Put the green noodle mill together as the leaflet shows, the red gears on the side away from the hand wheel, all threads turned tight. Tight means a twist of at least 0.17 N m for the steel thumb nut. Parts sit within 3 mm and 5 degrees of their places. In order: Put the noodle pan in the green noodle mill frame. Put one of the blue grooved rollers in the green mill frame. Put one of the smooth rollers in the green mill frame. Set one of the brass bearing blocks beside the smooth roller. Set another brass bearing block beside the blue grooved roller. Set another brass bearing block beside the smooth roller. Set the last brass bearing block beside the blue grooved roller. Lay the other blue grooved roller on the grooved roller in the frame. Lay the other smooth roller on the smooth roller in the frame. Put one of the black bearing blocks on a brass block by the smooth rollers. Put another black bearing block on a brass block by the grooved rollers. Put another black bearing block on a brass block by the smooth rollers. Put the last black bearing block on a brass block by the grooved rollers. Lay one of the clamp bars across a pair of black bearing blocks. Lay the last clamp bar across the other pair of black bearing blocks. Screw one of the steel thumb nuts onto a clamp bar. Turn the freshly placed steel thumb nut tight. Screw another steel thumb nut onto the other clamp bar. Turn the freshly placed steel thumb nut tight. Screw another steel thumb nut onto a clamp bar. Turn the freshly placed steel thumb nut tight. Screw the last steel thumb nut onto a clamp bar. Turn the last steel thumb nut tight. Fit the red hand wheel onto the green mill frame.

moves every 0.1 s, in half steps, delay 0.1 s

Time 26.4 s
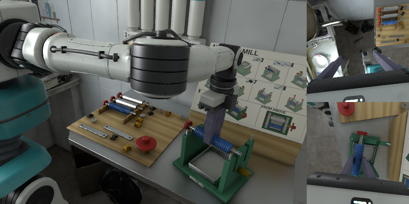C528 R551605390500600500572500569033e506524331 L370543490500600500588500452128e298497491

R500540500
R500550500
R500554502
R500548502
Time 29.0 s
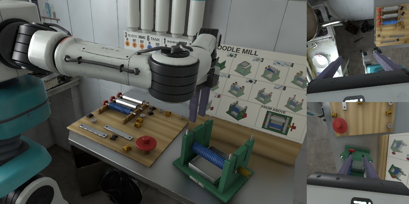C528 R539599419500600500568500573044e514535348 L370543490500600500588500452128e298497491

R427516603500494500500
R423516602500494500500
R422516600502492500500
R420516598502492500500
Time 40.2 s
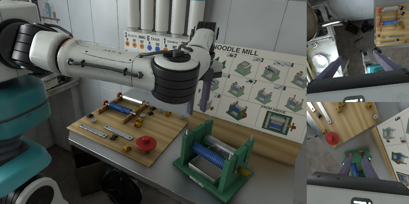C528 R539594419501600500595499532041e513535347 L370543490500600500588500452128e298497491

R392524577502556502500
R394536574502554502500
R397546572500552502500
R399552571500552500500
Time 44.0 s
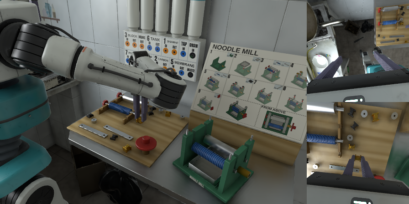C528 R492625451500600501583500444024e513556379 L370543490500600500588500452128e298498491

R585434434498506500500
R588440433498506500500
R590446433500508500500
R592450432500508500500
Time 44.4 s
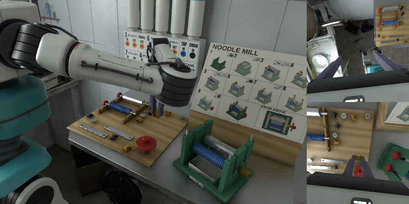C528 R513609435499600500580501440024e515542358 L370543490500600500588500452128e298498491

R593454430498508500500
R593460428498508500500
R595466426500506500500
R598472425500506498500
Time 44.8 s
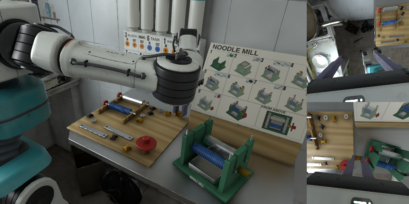C528 R531600422499600500577501436024e514536349 L370543490500600500588500452128e298498491

R600478425498508498500
R599484427498508500500
R600492425500508500500
R597498426500508498500
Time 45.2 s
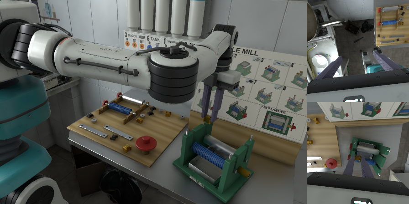C528 R553594405499600500573501432024e512532343 L370543490500600500588500452128e298498491

R590506433498506498500
R577514443498506498500
R553520460
R531524480498502498500
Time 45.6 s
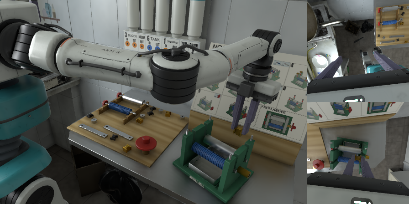C528 R573595389498600501569502428024e513534346 L370543490500600500588500452128e298498491

R514522493
R504516499
hold
hold
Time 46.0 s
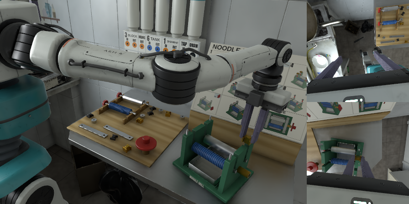C528 R578600386499600500569500427024e513535348 L370543490500600500588500452128e298498491

hold
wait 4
R500508500
R500516500
R500522500
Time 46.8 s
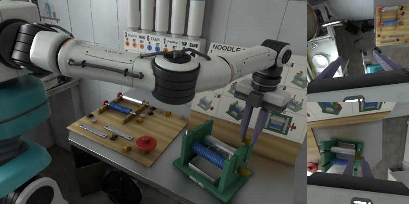C528 R577601386499600500569500427024e513536348 L370543490500600500588500452128e298498491

R500528500500500498500
R500540500
R500546500
R500542502
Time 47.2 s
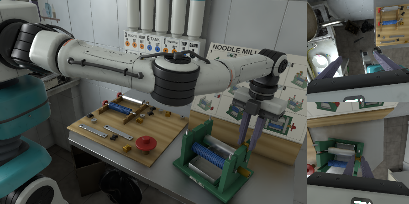C528 R577608386500600500569500427024e513536347 L370543490500600500588500452128e298498491

R500532500
R500516500
hold
hold
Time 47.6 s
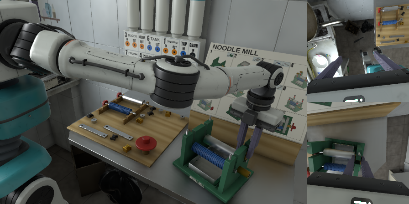C528 R577614386500600500568500427024e513538348 L370543490500600500588500452128e298498491

hold
R500500500500500500510
R500500500500500500509
hold
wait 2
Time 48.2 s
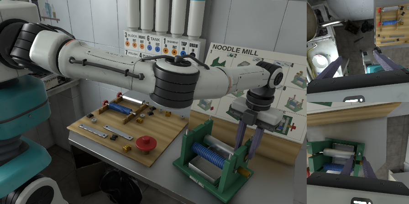C528 R577614386500600500569500427034e513538348 L370543490500600500588500452128e298498491

hold
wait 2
R500486500
R500468500
R500446500
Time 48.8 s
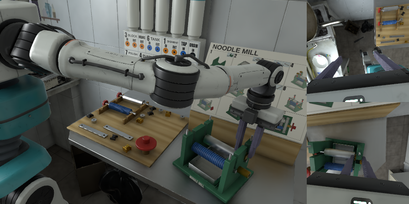C528 R577612386500600500569500427033e513538348 L370543490500600500588500452128e298498491

R495434505
R475438521500498500500
R453450541500494500500
R428464562500492502500
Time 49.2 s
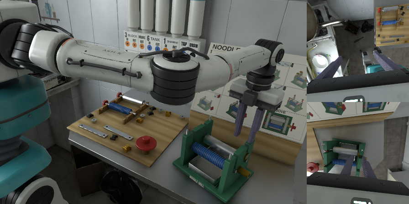C528 R574599390501600500570499428033e513535346 L370543490500600500588500452128e298498491

R410476579500492502503
R402488586500492502500
R400496587500492502504
R400506587500490502500e511510527
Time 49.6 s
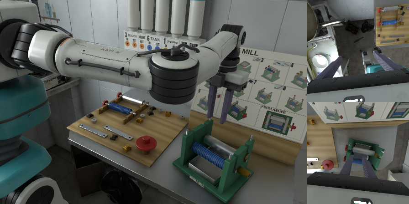C528 R554594407501600500574499433037e512533344 L370543490500600500588500452128e298498491

R401512590502490502500
R401516590502492502500
R402524586500492502500
R403532584500490500500
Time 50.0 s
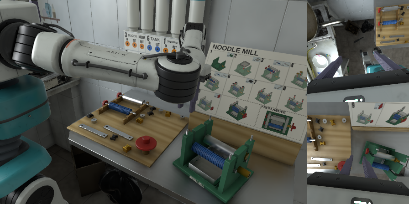C528 R529598429500600499579499439037e515539356 L370543490500600500588500452128e298497491

R405536584502490500500
R407542585502492502500
R407548583502492502500
R410556579500490500500
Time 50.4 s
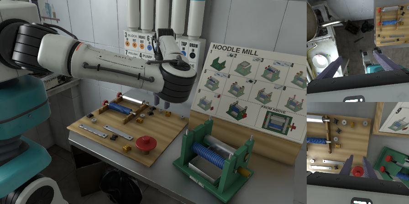C528 R507607448500600500583500444037e515549374 L370543490500600500588500452128e298497491

R414562576500492500500
R427570566502494500500
R442574551502494500500
R465564531
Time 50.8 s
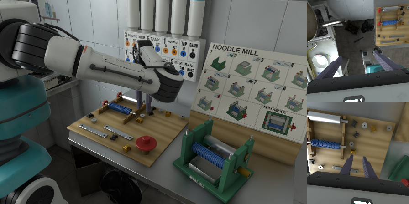C528 R492621461500600499586499449037e511556388 L370543490500600500588500452128e298497491

R485548513502498500500
R495532503
R500518500
hold
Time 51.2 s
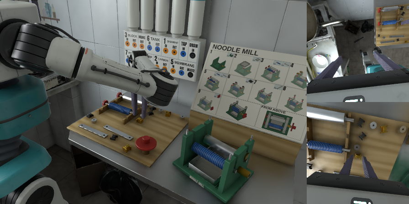C528 R489631464500600500586500450037e508562392 L370543490500600500588500452128e298498491

hold
hold
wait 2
R500512502
R502524502500498500500
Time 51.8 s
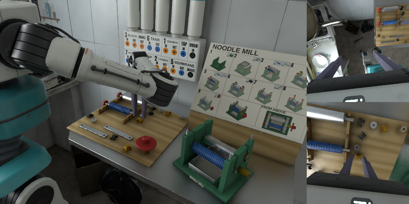C528 R489631464500600500586500450037e508562392 L370543490500600500588500452128e298498491

R500524500
R500516500
R500508500
hold
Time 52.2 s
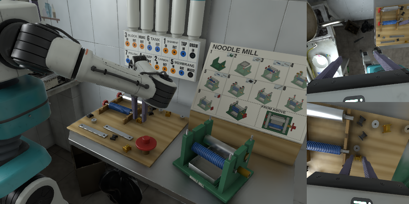C528 R489635464500600500587500450037e507563392 L370543490500600500588500452128e298498491

hold
R500500500500500500463
hold
hold
hold
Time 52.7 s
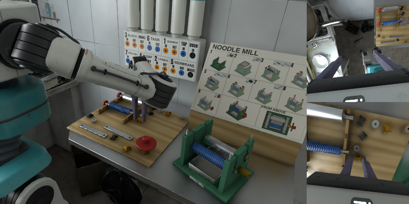C528 R489636464500600500587500450025e507563392 L370543490500600500588500452128e298498491

hold
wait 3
R500486500
R503468496
R519448479500502500500
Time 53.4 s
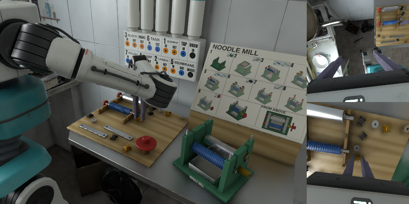C528 R489632464500600500587500451024e508562391 L370543490500600500588500452128e298498491

R538432457500504500500
R554426436500506502500
R566430422498508502500
R571436415498508500500
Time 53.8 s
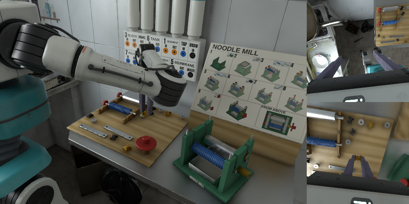C528 R500617451500600500585500447024e514553377 L370543490500600500588500452128e298498491

R573440413500508500500
R576446410500508500500
R577452408498510500500
R579456408498510500500
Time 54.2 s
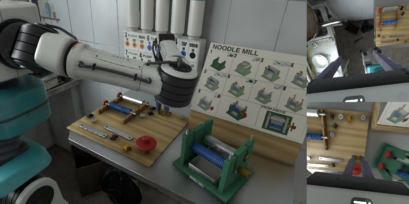C528 R517604431500600501581500441024e515541356 L370543490500600500588500452128e298498491

R579460408498508500500
R579466406498508500500
R581474405500510500500
R584480403500510500500
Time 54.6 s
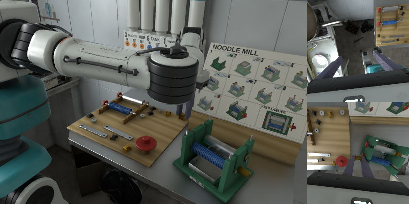C528 R535597410500600500577500436024e510530339 L370543490500600500588500452128e298498491

R582484403498510500500
R582490403498510500500
R582496403500508500500e485488474
R576504410500508500500e489496483
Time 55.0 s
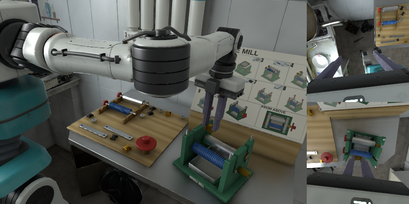C528 R552595391499600500572501431024e506524332 L370543490500600500588500452128e298498491

R567512422498508498500
R546522446
R525526470498502498500
R511522488
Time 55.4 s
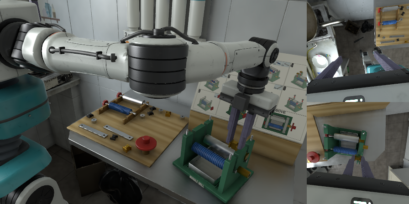C528 R564598376500600500569500428024e505523330 L370543490500600500588500452128e298497491

R503514496
R500506502
hold
hold
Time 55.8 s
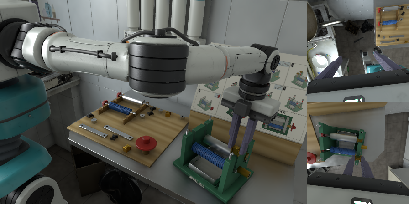C528 R565601375500600500569500427024e505524330 L370543490500600500588500452128e298497491

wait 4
R500506500
R500514500
R500522500
R500530500
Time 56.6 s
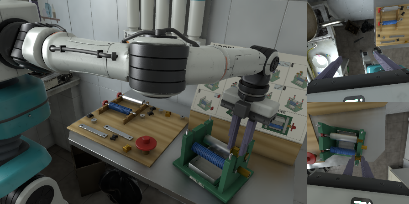C528 R565602375500600500569500427024e505524331 L370543490500600500588500452128e298497491

R500540500
R500546500
R500542500
R500530500
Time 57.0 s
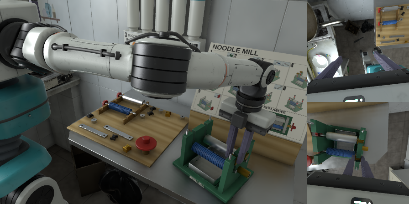C528 R565612375500600500569500427024e506525332 L370543490500600500588500452128e298497491

R500514500502500500500
hold
hold
R500502500498500500510
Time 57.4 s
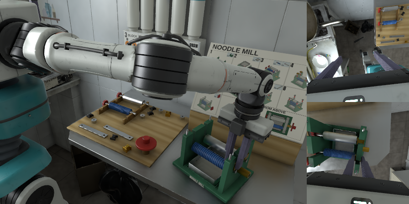C528 R565615375500600501569501427024e507526333 L370543490500600500588500452128e298497491

R500502500500500500509
hold
hold
hold
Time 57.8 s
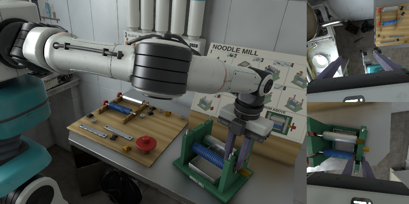C528 R565615375500600501569501427033e507526333 L370543490500600500588500452128e298497491

hold
R500484500
R500468500
R500448500
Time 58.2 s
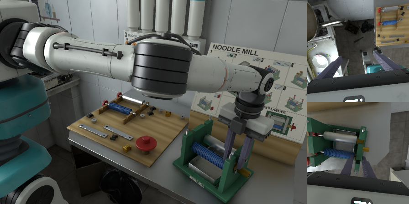C528 R565611375500600501569501427033e506525332 L370543490500600500588500452128e298497491

R497434505500498500500
R483436521500490500500
R467450540500478502500
R448464565500462502500
